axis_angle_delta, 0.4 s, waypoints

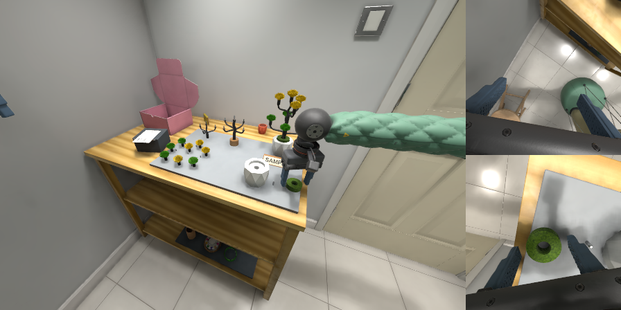R 540 -205 37, -1 0 -100, -10 100 0, 72. L 519 632 284, 0 0 -100, 0 -100 0, 110. Base. Head 1 35. Camera 146 3 421, 82 1 -57, 1 -100 0

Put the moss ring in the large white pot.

right position: 0.0 0.0 0.0; rotation: 0.60 -0.67 -0.43 0.8; gripper: 4.7
left position: 0.0 0.0 0.0; rotation: 0.63 -0.77 0.10 0.1
base: 0.0 0.0 0.0
